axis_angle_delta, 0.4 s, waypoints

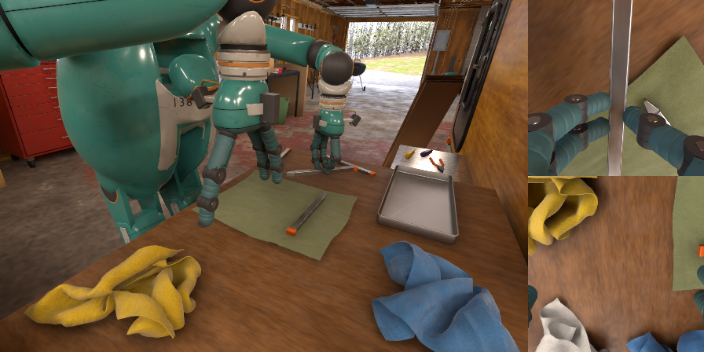R 453 -229 959, 0 0 -100, 0 100 0, 126, tips 0 -75 146, 12 74 147, -12 74 147. L 439 142 868, 1 0 -100, 76 -65 1, 9, tips 0 14 145, 12 -12 146, -12 -12 146. Base. Camera 655 -511 1138, -47 78 -41, 85 53 3

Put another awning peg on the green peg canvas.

right position: 0.0 0.0 0.0
left position: 0.3 -7.3 -0.3; rotation: -0.01 0.01 1.00 26.2; gripper: 0.0; thumb: 0.0 -1.3 -0.5; index: 0.0 1.1 -0.5; middle: 0.0 1.1 -0.5
